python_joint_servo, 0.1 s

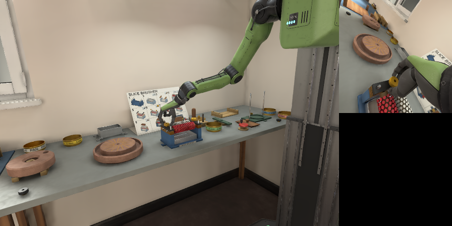R joints -9 38 93 -57 57, 428 -473 125, 4 -12 -99, 74 -67 11, 31, tips 15 24 125, 24 69 125, 6 70 125, -10 40 63. Torso joints 893. Base. Camera 829 452 438, -40 -88 -25, -90 42 -5
arm.servo_j([-0.164, 0.666, 1.615, -0.986, 0.992])
arm.gripper.move(0.031)
arm.move_thumb(0.015, 0.024, 0.125)
arm.move_index(0.024, 0.069, 0.125)
arm.move_middle(0.006, 0.070, 0.125)
arm.move_ring(-0.010, 0.040, 0.063)
torso.move(0.893)
base.move(0.000, 0.000, 0.000)

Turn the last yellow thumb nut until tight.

arm.servo_j([-0.165, 0.665, 1.612, -0.982, 0.993])
arm.move_thumb(0.015, 0.023, 0.125)
arm.move_index(0.024, 0.068, 0.125)
arm.move_middle(0.007, 0.069, 0.125)
arm.move_ring(-0.010, 0.040, 0.062)
